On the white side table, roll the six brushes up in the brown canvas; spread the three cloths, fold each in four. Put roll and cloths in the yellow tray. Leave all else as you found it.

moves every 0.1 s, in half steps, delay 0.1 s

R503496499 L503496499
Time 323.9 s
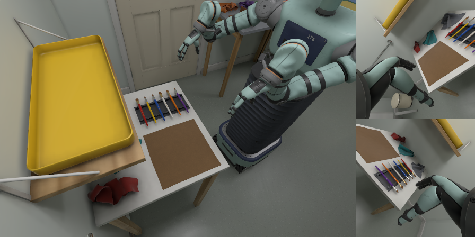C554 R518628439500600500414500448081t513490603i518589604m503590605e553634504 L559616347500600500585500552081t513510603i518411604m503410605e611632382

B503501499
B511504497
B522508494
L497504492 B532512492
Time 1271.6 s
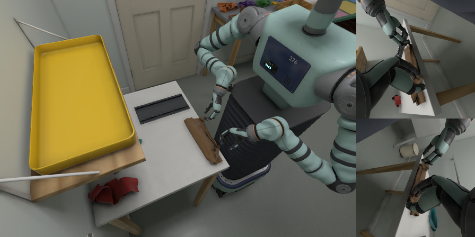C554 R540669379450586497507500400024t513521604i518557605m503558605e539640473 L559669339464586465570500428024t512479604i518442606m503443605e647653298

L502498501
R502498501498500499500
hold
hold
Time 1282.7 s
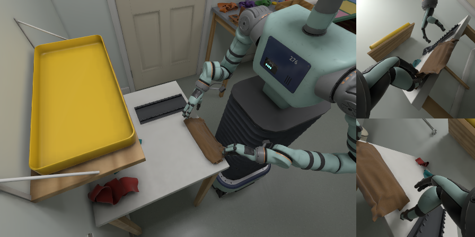C554 R522661377493599487431486429070t512498604i518580605m503580605e572661452 L557672330442581513579559484000t513465602i518453604m503451603e672648313

L506500501t499515503i500489502m500491502
L507500499499500502500i500489501m500492501
L509500500500500504500
L509498500t500504500
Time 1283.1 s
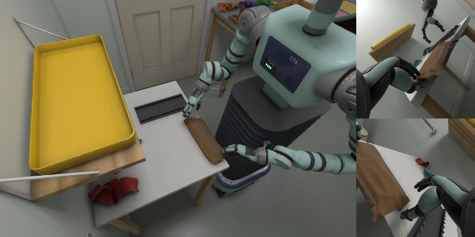C554 R522661377493599487431486429068t512499604i518580605m503580605e572661452 L558672330441580513578560484020t512476605i518444605m503443605e674647312

L507496499
L506492501499498497500t500505500i500496500m500495500
L508488502498496495500i500496500
L509482504498492490500
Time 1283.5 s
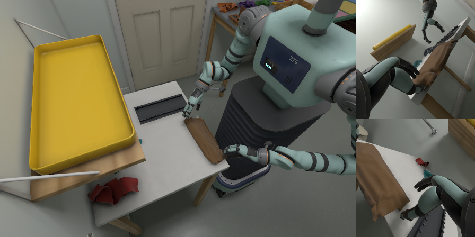C554 R522661376493599488431486429068t512499604i518580605m503579605e572661452 L559672330440579512578561484028t512481605i518440605m503440605e675646312

L507478504497490487500
R501496503 L506478501498488486500
Rt500504500i500497500m500497500 L504480502498488486500t501502500i500498500m500499500
Ri500498500m500499500 L499484502498488486500t501508500i500493500m500493500
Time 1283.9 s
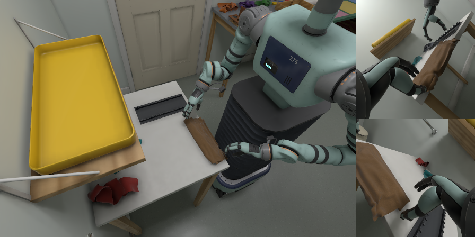C554 R522661377493599487431486429068t512499604i518580605m503579605e571661452 L561669330447585508584553489035t512484605i518437605m503437605e676648323

R500498500501502498500t501508501i500495501m500498500 L496488500499486484500t500513500i500487500m500488500
R499498497501506498500t500502500i500499500e495502493 L492490498501486485500t500513500i500488500m500488500e468520542
R499500497503508499500t500505500i500497500m500498500e491500496 L487490498501486485500e461522525
R499500497504510497500t500499500i500500499m500498500e489500495 L483492498500484482500e452524516
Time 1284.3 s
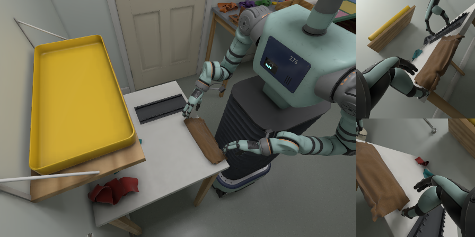C554 R522661376493599488430487430059t513505605i518576606m503577605e571661451 L560666330457590502590543498056t512495605i518426605m503426605e671652334

R497500496504512497500i500499500m500498500e489498490 L479492496502482483500e445524513
R497500496505512498500e490500488 L479492494502482483500e440524508
R497500496505514498500e492500485 L476492495503482481500e435522505
R498502495504514497500e492498485 L476492495503482481500e430520505
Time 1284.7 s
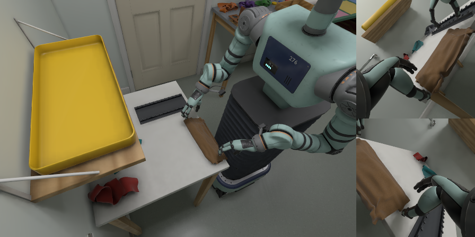C554 R521662376494599492424490436058t513504605i518575605m503575605e569661449 L556666328469595499595531510063t513499605i518423605m503423605e659658337

R498502495504514497500e492498485 L477492493500482482500e431516504
R497502496504514496500e491500482 L477492493502482483500e434514503
R497502496504514496500e493500483 L478492496503484486500e437510500
R497502496504514497500e492498485 L479494496503486486500e443506498
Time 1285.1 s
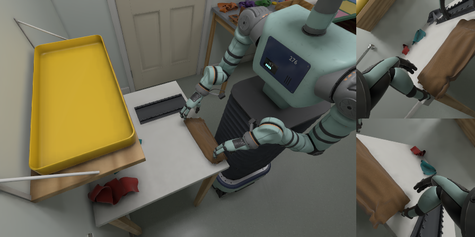C554 R520663375496600496417495445058t513504605i518575606m503575605e567661445 L551665327483598497595517524063t513499605i518423605m503423605e644661338

R497504496504512497500 L482496496502488487500e448504496
R499504497503510499500e492498494 L486496497501490489500e459502497
R499504497503508499500e486496502 L490496497502490492500e466500501
R500506500501506498500e487496504 L492500498502492492500e474500498
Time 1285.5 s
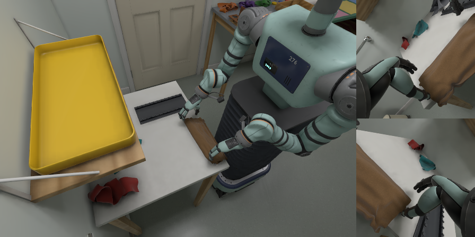C554 R519664374498600499412498453058t513504605i518575606m503575605e566661443 L547664326493600498594508534063t513499605i518423605m503423605e633662337

R500508500501506498500e488498505 L494506499501494494500e481500493
R500510500501506498500e487496507 L496510500503494495500e490500488
R502510501501506498500e488496510 L496514498502494496500e496500485
R502510501 L498512499501496498500e498500481
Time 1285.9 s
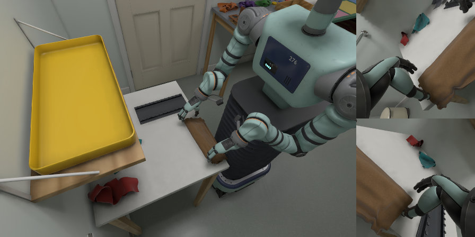C554 R519667374499600500410499457058t513504605i518575606m503575605e563660444 L545666326498600499592502539063t513499605i518423605m503423605e629662336

R500508500500502500500 L500510500501498498500e500500482
L500504500e498500490
Le498500495
hold
